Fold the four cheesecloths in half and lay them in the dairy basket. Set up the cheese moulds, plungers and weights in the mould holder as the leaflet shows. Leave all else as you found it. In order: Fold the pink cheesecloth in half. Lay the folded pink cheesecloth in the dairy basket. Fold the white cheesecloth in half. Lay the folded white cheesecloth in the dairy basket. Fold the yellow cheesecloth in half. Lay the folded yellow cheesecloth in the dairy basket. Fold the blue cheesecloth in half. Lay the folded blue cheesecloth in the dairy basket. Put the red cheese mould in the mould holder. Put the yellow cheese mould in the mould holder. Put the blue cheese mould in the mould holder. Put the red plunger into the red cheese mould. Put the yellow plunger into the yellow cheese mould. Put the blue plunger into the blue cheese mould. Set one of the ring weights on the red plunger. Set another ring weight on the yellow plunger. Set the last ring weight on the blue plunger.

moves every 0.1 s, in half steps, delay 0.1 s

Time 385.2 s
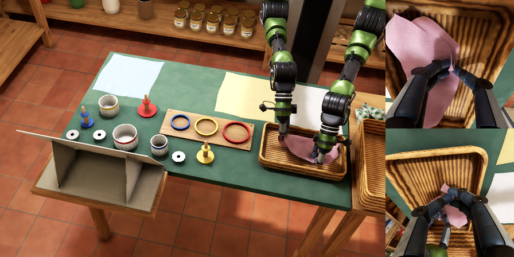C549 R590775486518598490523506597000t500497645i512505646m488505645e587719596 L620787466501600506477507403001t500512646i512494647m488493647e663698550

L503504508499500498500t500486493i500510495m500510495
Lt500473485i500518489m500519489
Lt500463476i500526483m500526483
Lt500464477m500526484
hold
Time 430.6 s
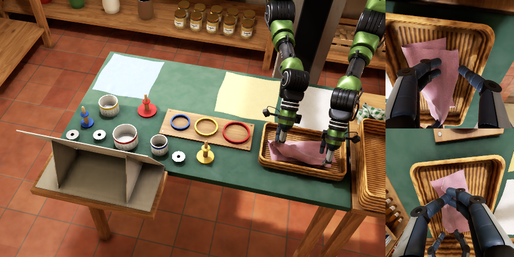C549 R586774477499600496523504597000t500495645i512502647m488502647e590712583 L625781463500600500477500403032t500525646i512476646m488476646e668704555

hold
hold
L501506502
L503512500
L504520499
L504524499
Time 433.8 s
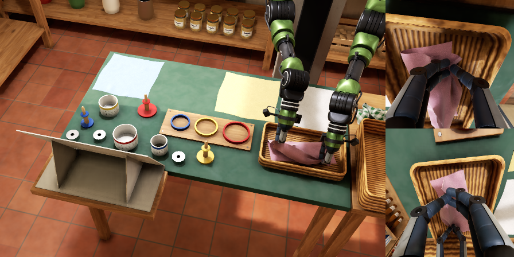C549 R586774477499600496523504597000t500495645i512502647m488502647e590711583 L627787464500600500477500403000t500509647i512492647m488495648e668705555

L502504506t500464474i500527484m500526483
Lt500465475m500526484
Li500526486
Li500525486
L502502506
L503494508
L504484509499500498500
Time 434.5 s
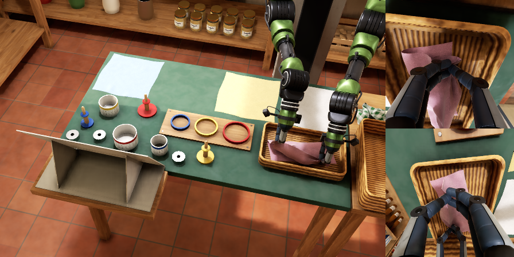C549 R586774477499600496523504597000t500495645i512502647m488502647e590711583 L627787464500600500477500403000t500506646i512494646m488495646e668705555

L506470511497500500500
L506458511496500501500
L506450511494500502500
L507450512
L506454511496500501500
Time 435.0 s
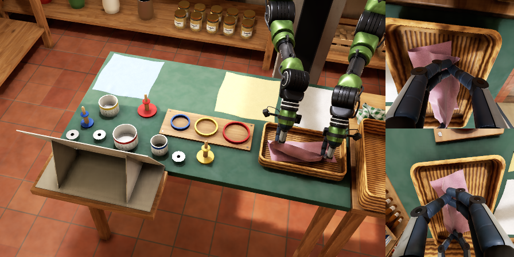C549 R586774477499600496523504597000t500495645i512502647m488502647e590712583 L627781466500600498477498403000t500505646i512496645m488495647e671709560

L504460509496500501500
L503472508
hold
hold
hold
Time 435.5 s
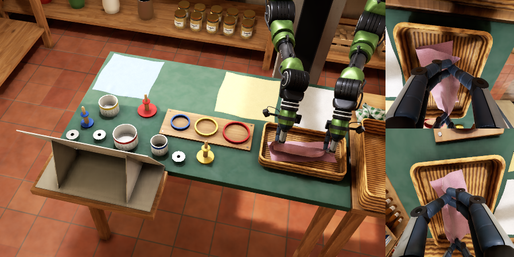C549 R586774477499600496523504597000t500495645i512502647m488502647e590711583 L628775467499600495477495403000t500505646i512496645m488495647e672712564

hold
R501482504498500501500 L502482503
R500466507 L502464506498500501500
R503448510496500501500 L504446509
R504438515 L505438514497500502500
R504432519 L505430516
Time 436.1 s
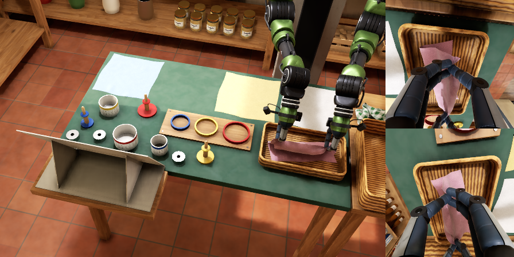C549 R586770477498600495523505597000t500495645i512502647m488502647e590712584 L628771467499600495477495403000t500505646i512496645m488495647e673713565

R504426522497500500500 L506426518496500501500
R504424522496500501500 L507422520
R505422524 L508422524497500500500
R506424528 L509420526497500500500
R507424530498500501500 L509420528
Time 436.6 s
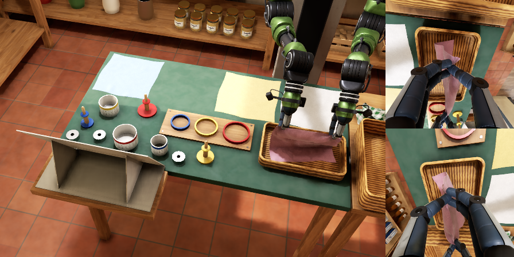C549 R586758480498600492523508597000t500495645i512502647m488502647e590715588 L629758470498600493477492403000t500505645i512496645m488495647e674715568

R508428534497500500500 L510426533498500501500
R508432537 L511430534498500501500
R509438538 L509438536
R509442538 L509442536
R509450541 L509450538
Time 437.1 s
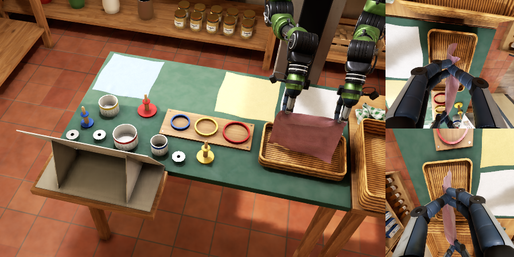C549 R588744486498599490523510597000t500495645i512502647m488502647e590717591 L631744476498600491477491403000t500505645i512496645m488495647e675716571

R509456541 L510456540
R511460544 L511460544t500467477
R511462544 L512462546
R512466549 L512466549
R512470549 L512470549
